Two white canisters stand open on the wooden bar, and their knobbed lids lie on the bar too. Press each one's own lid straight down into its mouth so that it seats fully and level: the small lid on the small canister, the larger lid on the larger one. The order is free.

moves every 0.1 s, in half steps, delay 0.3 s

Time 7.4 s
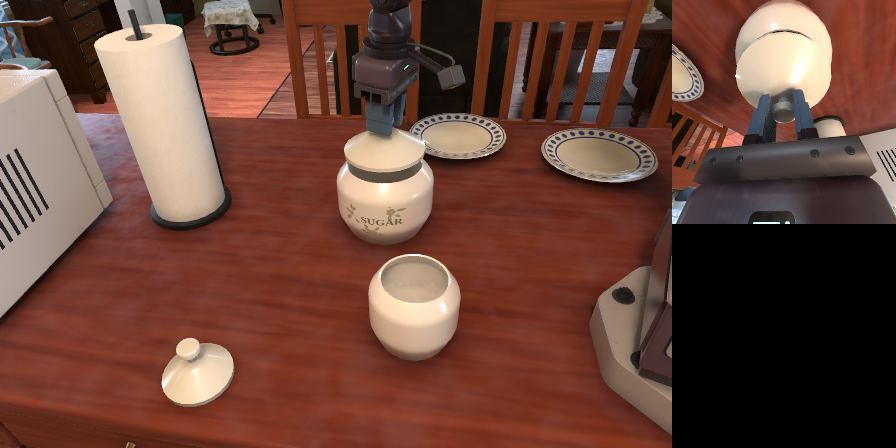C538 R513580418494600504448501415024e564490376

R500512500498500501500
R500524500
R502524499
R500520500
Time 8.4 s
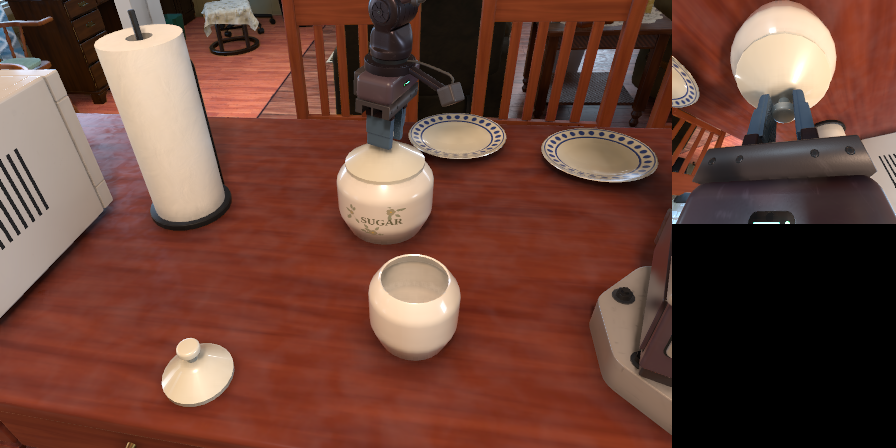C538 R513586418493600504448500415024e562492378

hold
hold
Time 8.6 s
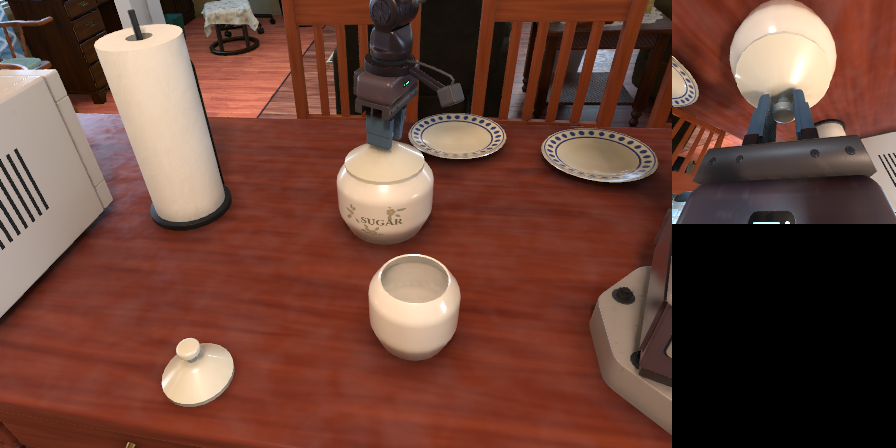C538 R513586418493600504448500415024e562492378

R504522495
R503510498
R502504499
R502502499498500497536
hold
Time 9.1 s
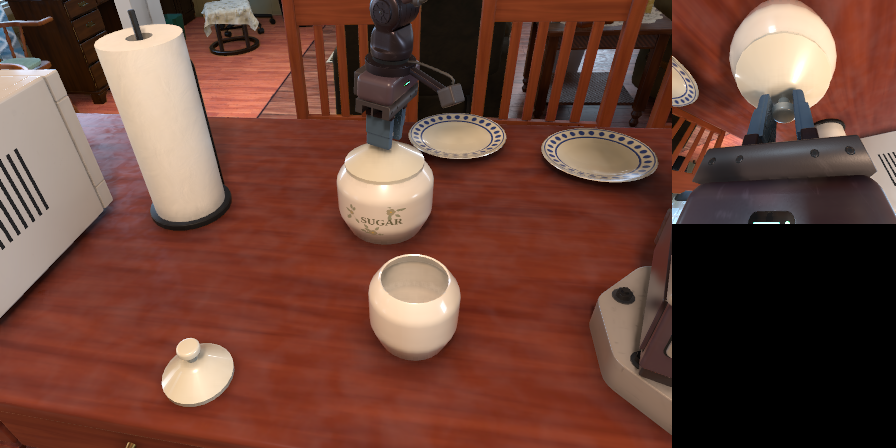C538 R513586418493600504448500415024e562492378

R500500500
hold
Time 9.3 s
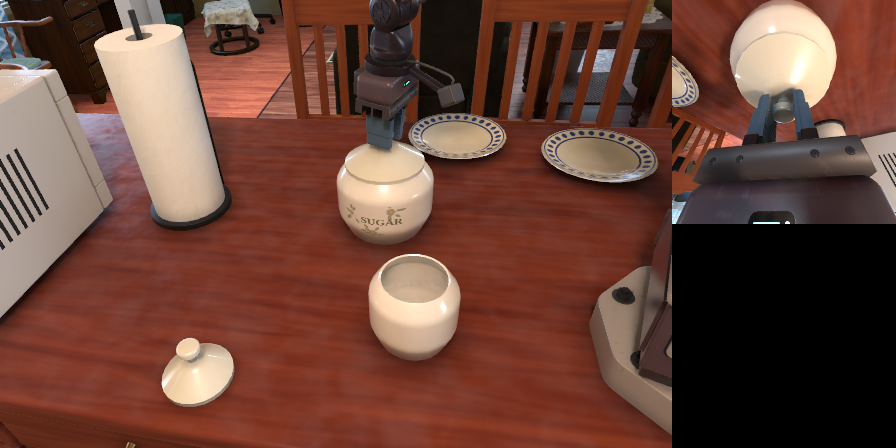C538 R513586418494600504448500415032e562492378

hold
hold
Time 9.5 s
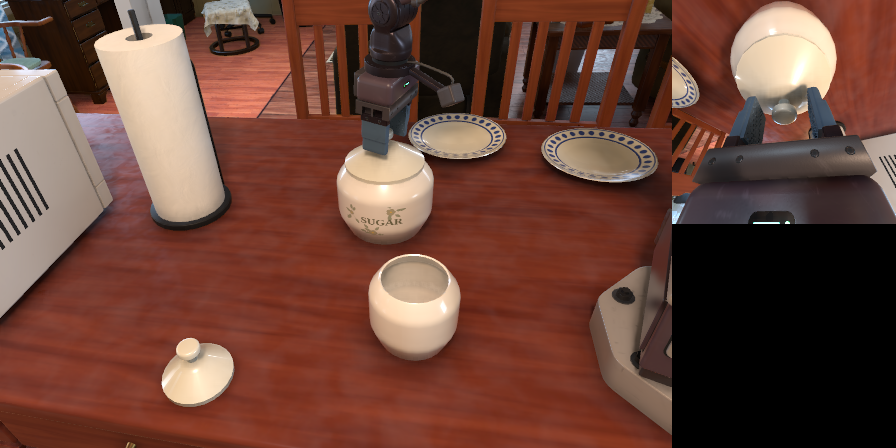C538 R513586418494600503448500415060e562492378

R499482498501498502500
R498464497501496502500
R487446485500494500500
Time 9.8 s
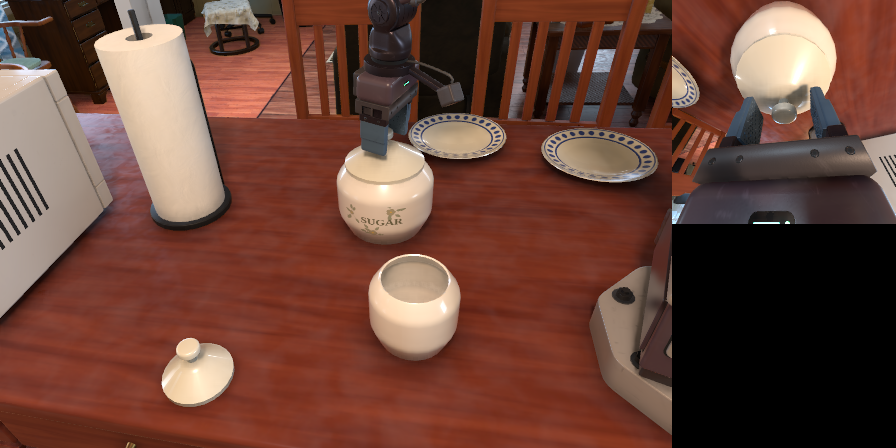C538 R513586418494600503448500415060e562492378

R471436468501494502500
R454444448501492502500
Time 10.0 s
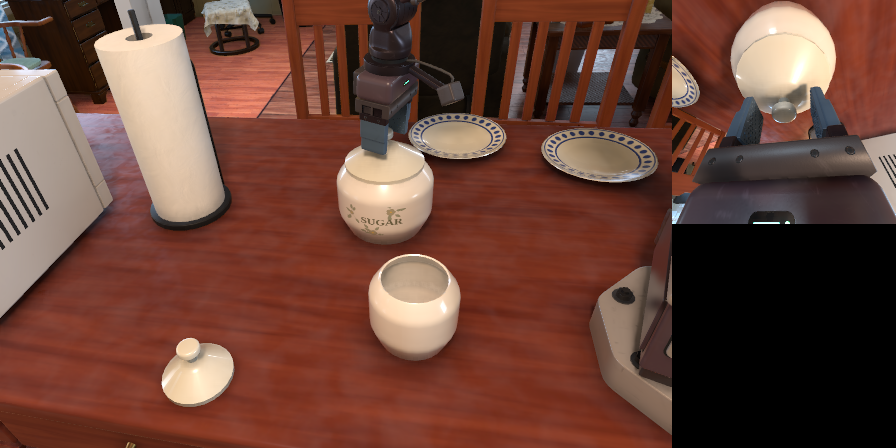C538 R513583418493600504449500414060e564490377

R442462434500492500500
R434480425500492500500
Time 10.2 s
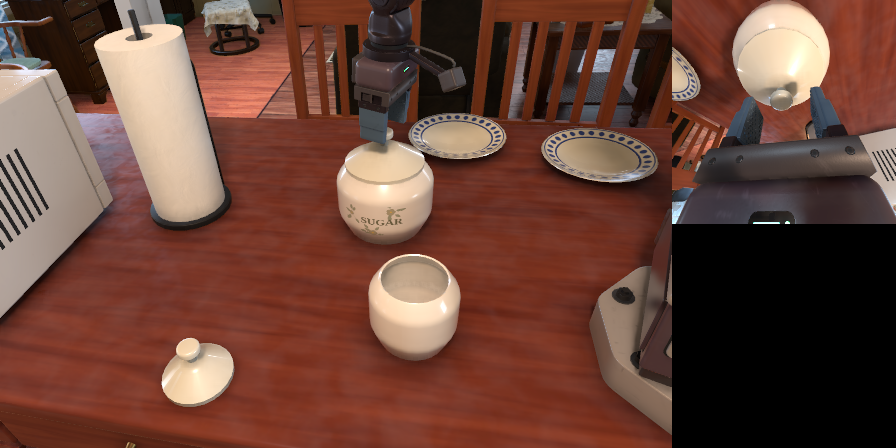C538 R511577416493600504451500413060e565488373

R432492424501490502500
R431500422501490502500
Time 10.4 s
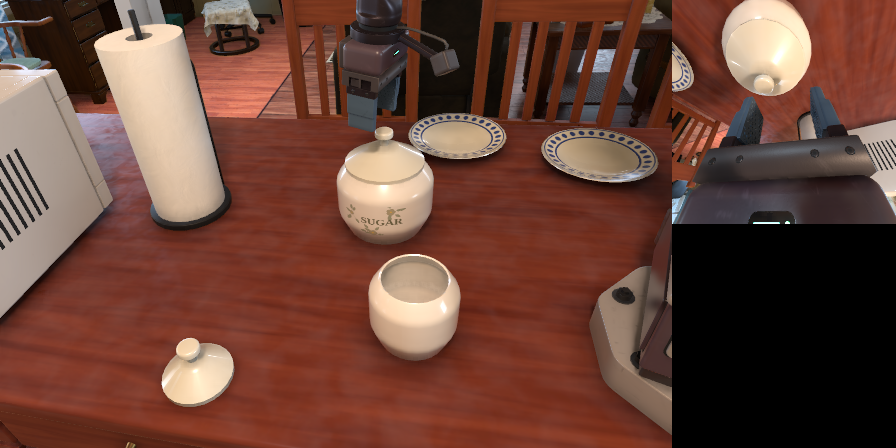C538 R505571409492600504453500411060e563487370

R431506422499492503500
R432512424499492503500
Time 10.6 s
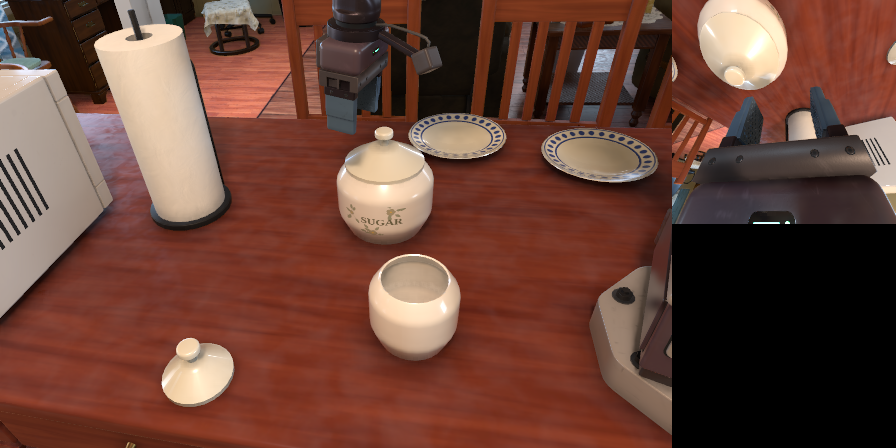C538 R498569401492600504456500410060e560487367

R433516423501492502500
R433520423501492502500
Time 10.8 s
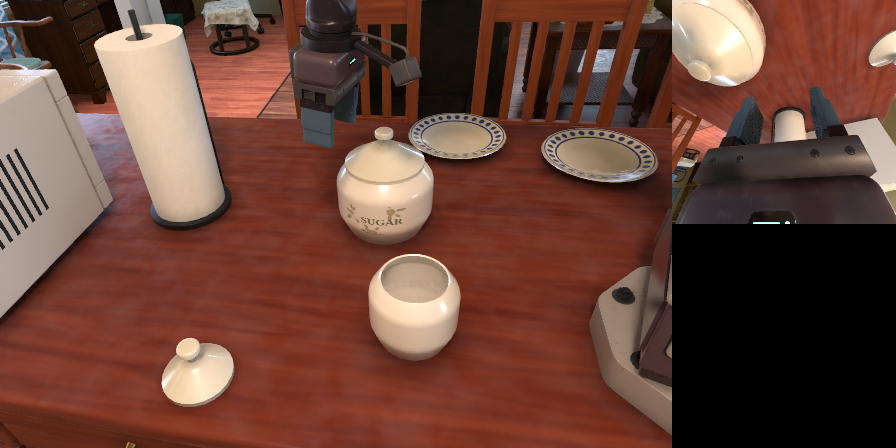C538 R490570392491600504460500409060e556489364

R433524426501492502500
R434530427499492503500
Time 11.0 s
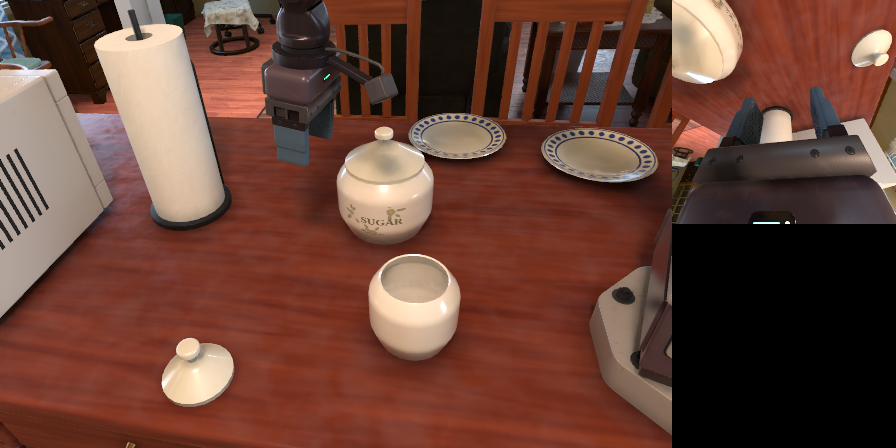C538 R483571384491599504462500407060e551492361

R436534428499490503500
R437540430502490503500
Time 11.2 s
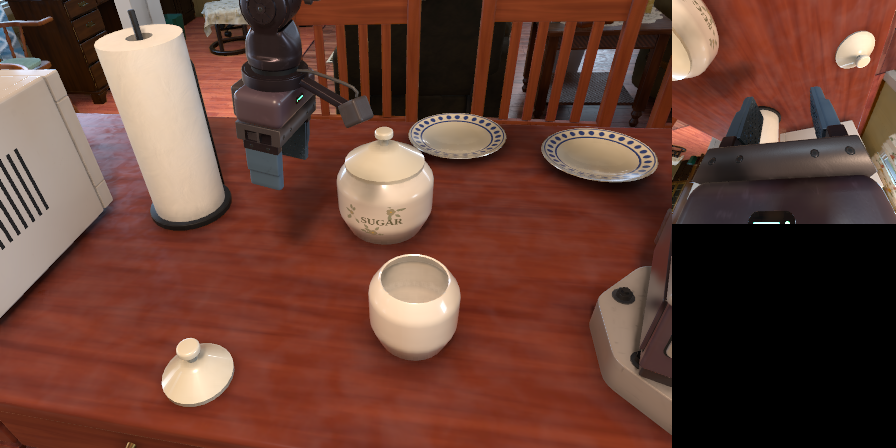C538 R475573375490599504465500406060e546496358

R438546432502492503500
R442552434499492503500
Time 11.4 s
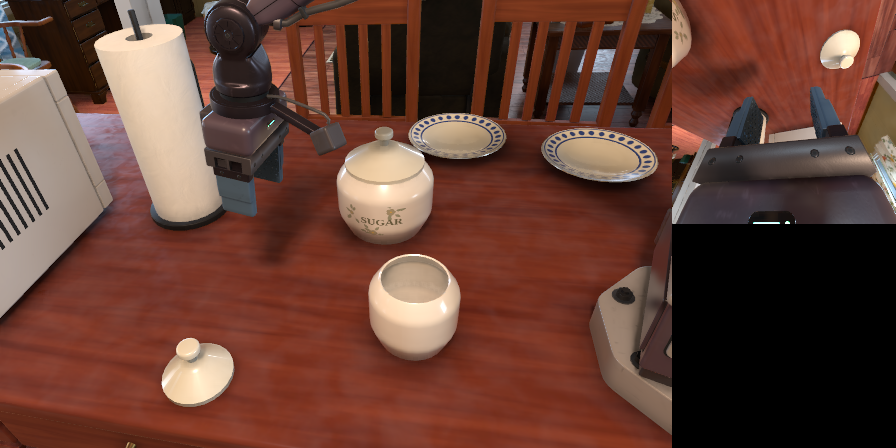C538 R468577367489599503468500405060e541502355

R447560438499492503500
R454568450499492503500
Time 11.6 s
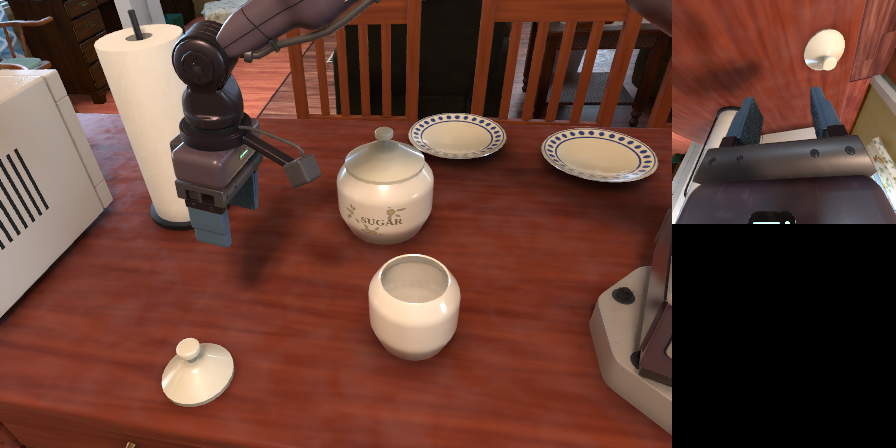C538 R461582359488599504472501404060e535509352

R465572462501492502500
R478560478501494502500
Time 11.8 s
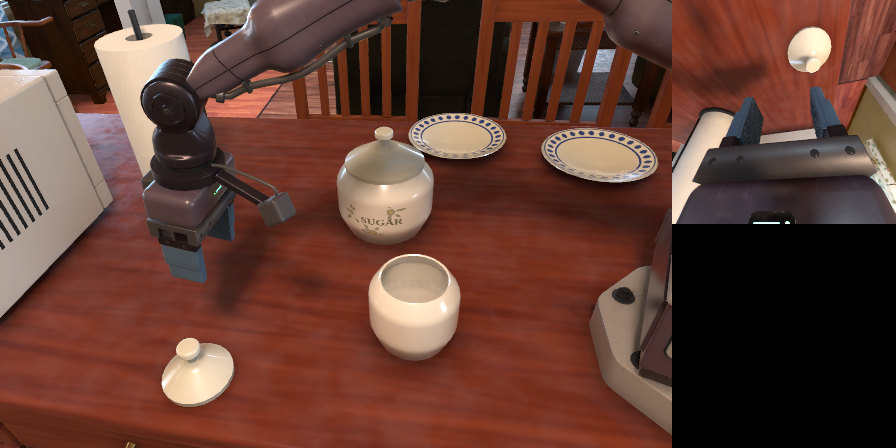C538 R454588352488599503475500403060e531518348

R491542492499496503500
R496522500
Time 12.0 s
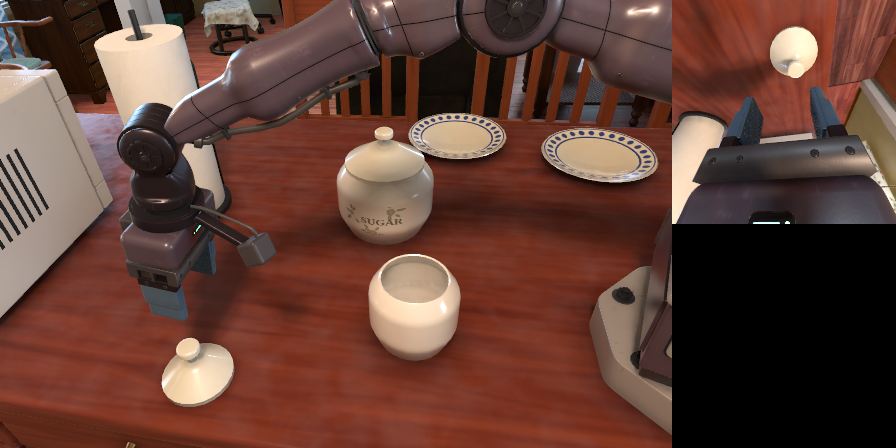C538 R450595347487599503478500403060e527527345

hold
hold
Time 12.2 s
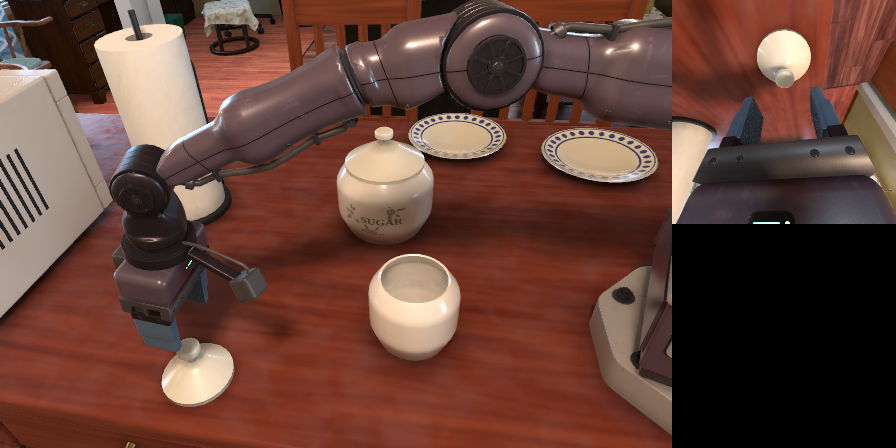C538 R448601345487599503480500402060e526532345

hold
R500510500
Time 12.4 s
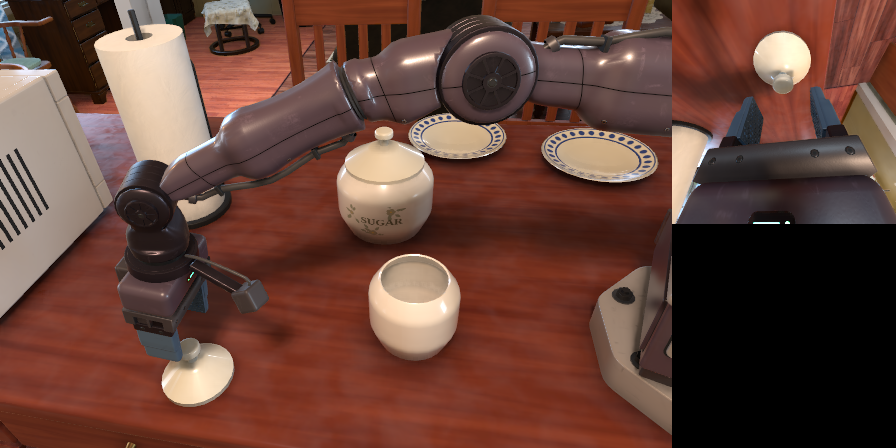C538 R448603345486599503480500402060e526532345

R502522499502500499500
R502536499
R500544500
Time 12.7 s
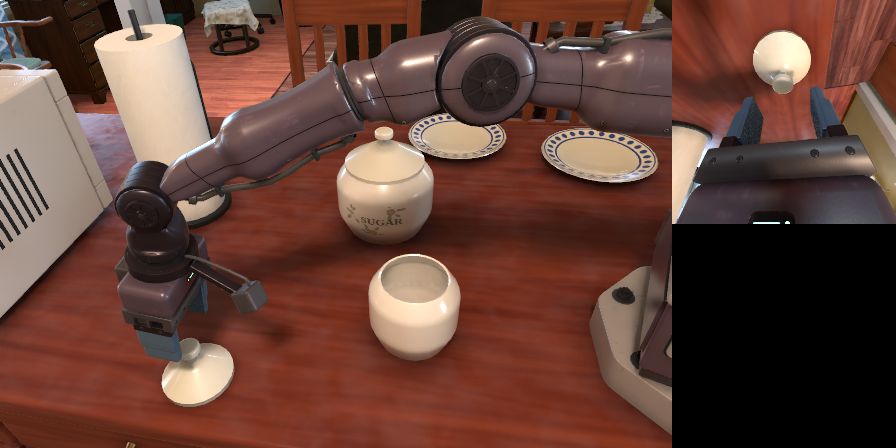C538 R448603345486599502480500402060e526533345

R500540500500498500500
R500526500
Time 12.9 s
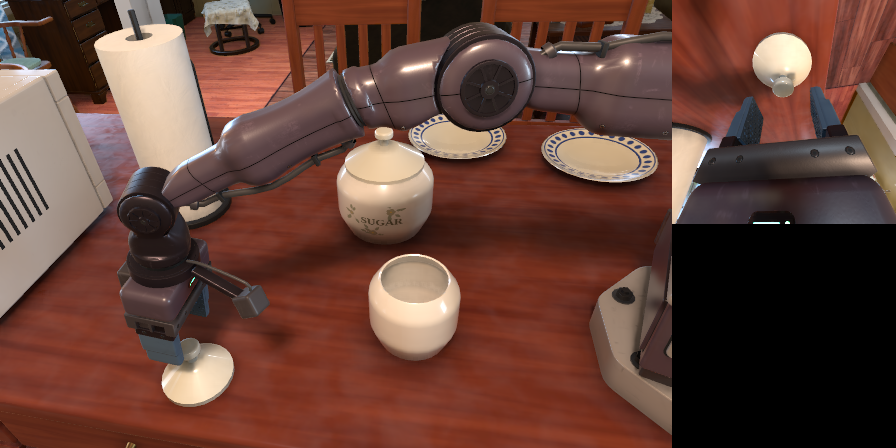C538 R448607345486599503480500402060e526535344

R500514500
hold
